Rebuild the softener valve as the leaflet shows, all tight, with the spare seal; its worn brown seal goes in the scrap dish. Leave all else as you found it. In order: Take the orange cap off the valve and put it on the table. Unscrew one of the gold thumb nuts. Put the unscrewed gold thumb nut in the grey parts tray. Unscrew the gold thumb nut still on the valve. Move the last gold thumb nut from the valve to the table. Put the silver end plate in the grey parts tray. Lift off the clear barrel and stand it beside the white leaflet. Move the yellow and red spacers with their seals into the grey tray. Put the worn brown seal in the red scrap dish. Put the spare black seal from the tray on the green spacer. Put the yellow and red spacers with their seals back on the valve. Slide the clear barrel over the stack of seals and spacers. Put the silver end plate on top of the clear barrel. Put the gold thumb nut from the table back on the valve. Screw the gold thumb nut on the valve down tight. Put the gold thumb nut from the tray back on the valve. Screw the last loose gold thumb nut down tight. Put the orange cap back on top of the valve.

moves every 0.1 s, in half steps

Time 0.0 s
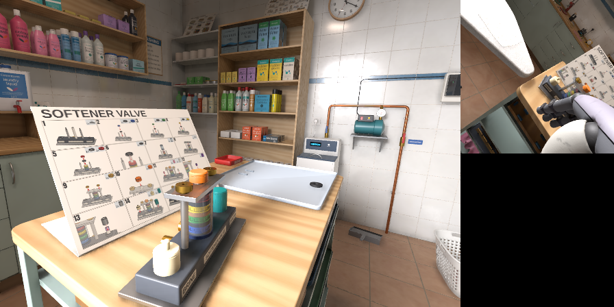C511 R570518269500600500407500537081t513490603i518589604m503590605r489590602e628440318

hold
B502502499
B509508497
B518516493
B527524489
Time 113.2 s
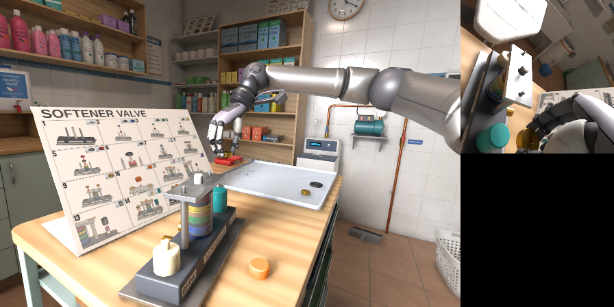C511 R500527378500600500417500444019t512524604i517556606m503554605r489549602e585489371

R524592550500590502500
R524592548500590500500
R524594548500590500500
R522592546500586500500
R520594540500578502500
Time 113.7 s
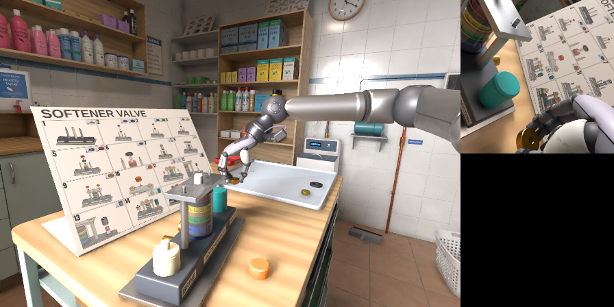C511 R505547389500600500400500504019t512524604i517556606m503554605r489549602e598497370

R517592533500564502500
R512586523500546500500
R507574513500530500500e498514502
R503558506e496510502
R500542502t501510498i500492498m500497499
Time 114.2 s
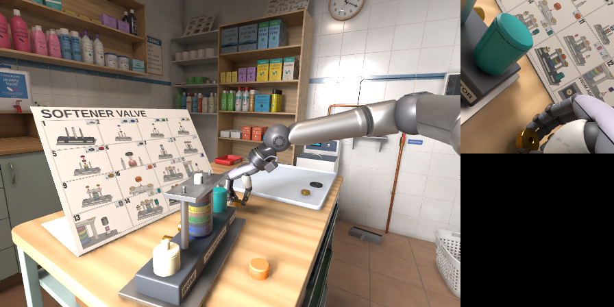C511 R507563393500600499405500531019t512524604i517556606m503554605r489549602e600501370

R500522500t500503499i500497499m500499499
R500508498502500500500t500499500i500501500m500501500r500501500
Rt500498500i500502500m500502500r500503500
Rt500497500i500504500m500504500r500504500
R500500498t500496500i500505500m500505500r500505500
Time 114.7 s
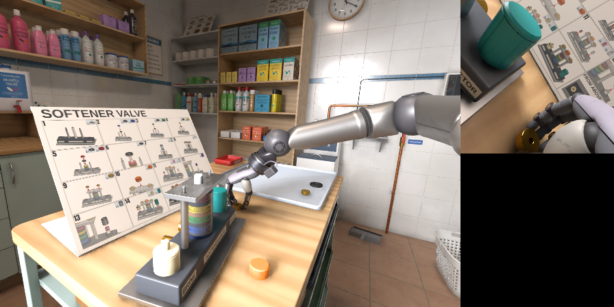C511 R507565393500600500405500531025t511520604i517559606m503557605r489552602e599501370

Rt501493500i500507500m500508500r500513500
Rr500511500
Rr500509500
hold
hold
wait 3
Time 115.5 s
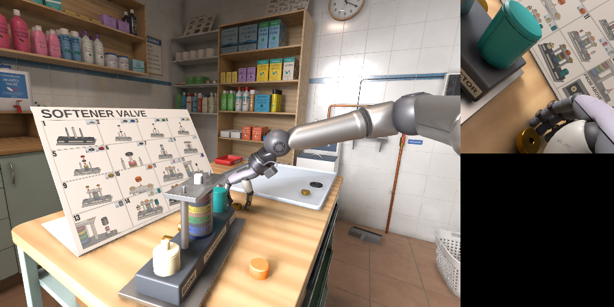C511 R507565393500600500405500531038t512514604i517565606m503565605r489565602e599501370

R500482498
R500464498t500496500i500504500m500504500r500504500
R497438492t500488500i500512500m500512500r500512500
R492418483t500485500i500515500m500515500r500515500
R485402461
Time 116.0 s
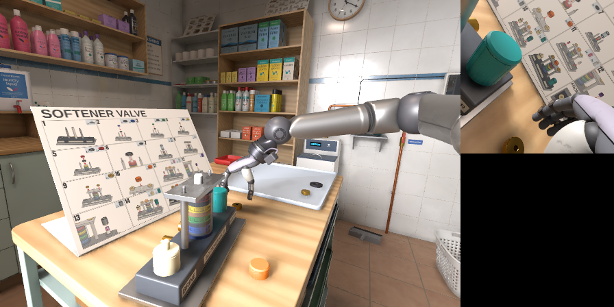C511 R506555392500600500405500531062t512502605i518577606m503577606r489577603e601500370

R475396440
R462394411
R452394390
R447394374
R444396368e441428495
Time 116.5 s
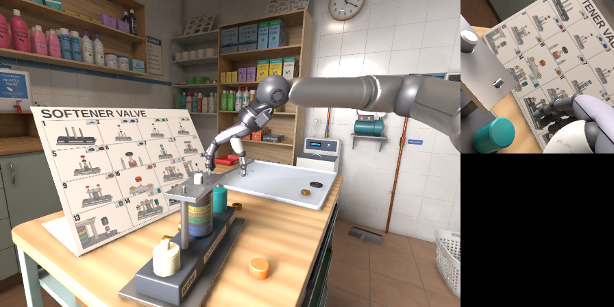C511 R498534372500600500405500531069t512498604i518580606m503580605r489580602e596492370

R446402368e435424490
R449414372e430426484
R454442388
R462470409
R475502440
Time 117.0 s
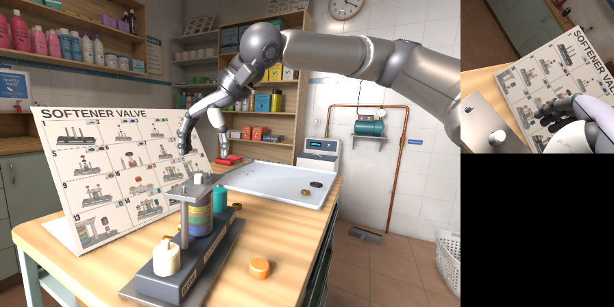C511 R488520349500600501405500531069t512498604i518580606m503580605r489580602e583477367

R487518465
R495522484
hold
hold
hold
hold
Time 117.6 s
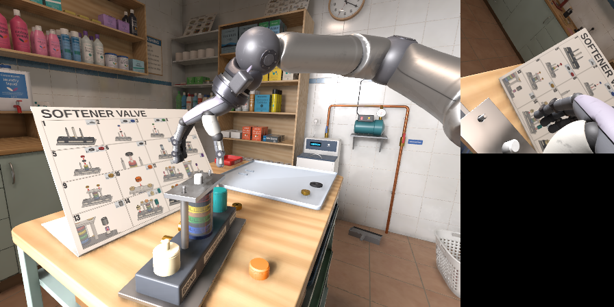C511 R487523346500600500405500531069t512498604i518580606m503580605r489580602e580476366

hold
R500498498
R500500498
R500510498
R500522498
R500540498
R500550498
R500548496
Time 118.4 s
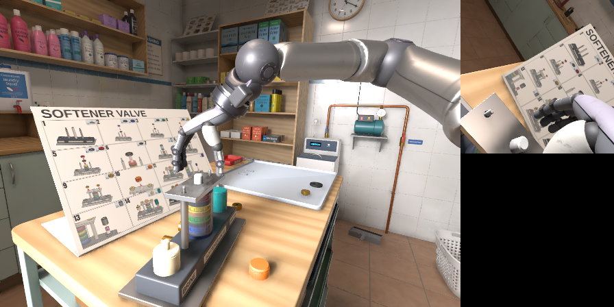C511 R487529346500600500405500531069t512498604i518580606m503580605r489580602e579477367

R500536498
R500522496
hold
hold
Rt500504500i500497500m500496500r501496500
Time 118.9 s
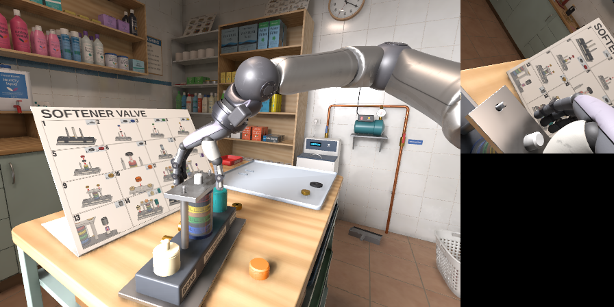C511 R487534346500600500405500531069t512498604i518580606m503580605r489580602e578478367

Rt500505500i500496500m500495500
Rt500505500r500495500
Rt500505500i500496500m500495500r500495500
Rt500505500i500496500m500495500r500495500
Rt500505500i500496500m500495500r500495500
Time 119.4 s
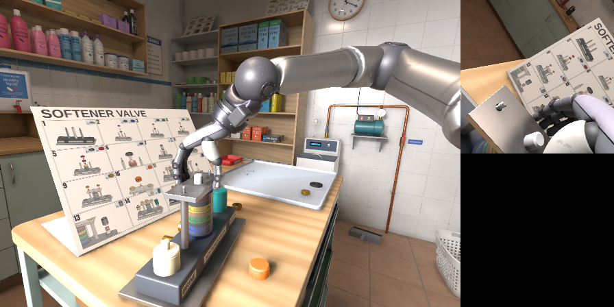C511 R487534346500600500405500531056t512505604i517574606m503573605r490573602e578478367

Rt500505500i500496500m500495500r500495500
Rt500499500i500496500m500500499r500500499
Ri500496500m500501500r500501500
Rt500503500i500500499m500499500r500499500
Rt500510500i500498500m500497500
Rt501515499i500495500m500495499
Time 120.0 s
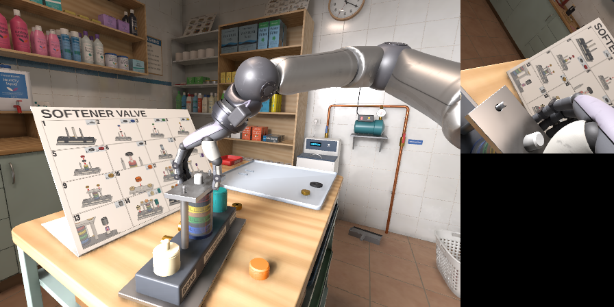C511 R487534346500600500405500531053t513506605i517572605m503572605r490571602e578478367

Rt501515499i500494500r500498500
R500498498i500493500m500495499
hold
Rm500494500
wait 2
R500486498
R500472498
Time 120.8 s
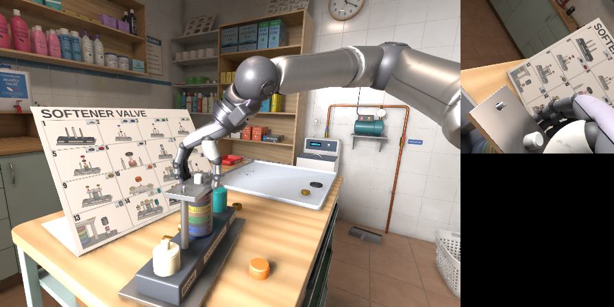C511 R487533346500600500405500531051t513507604i518571605m503571606r489571602e578478367

R502446502e512494497
R505426506
R514418521
R526426540t499514499r500498500
R542448565
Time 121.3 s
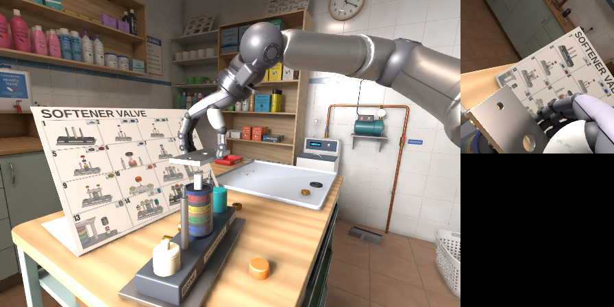C511 R489519351500600500405500531051t513507604i518571605m503571606r489571602e583477367

R554470588
R563486603
R568496610
R570498614
R570498614
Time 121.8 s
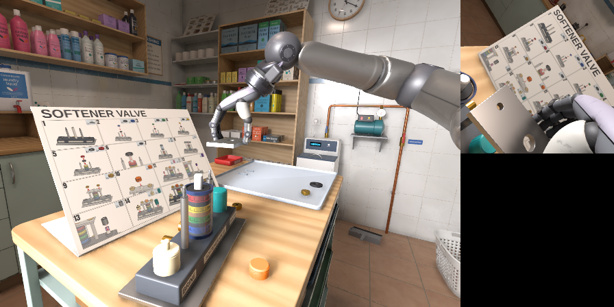C511 R503517373500600500405500531051t513507604i518571605m503571606r489571602e597487368

R570500616
R570504616
R570522616
R570542616
R570566616
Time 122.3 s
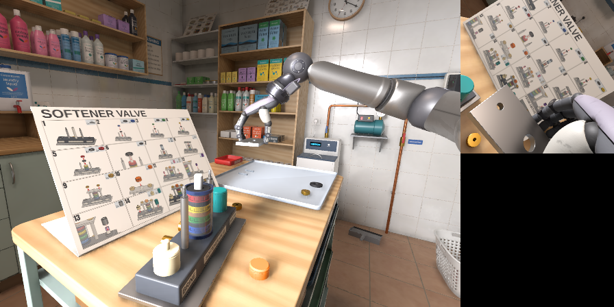C511 R517521397500600500405500531051t513507604i518571605m503571606r489571602e606498368

R570582616
R570594614
R570596616
R570598614
R568596612
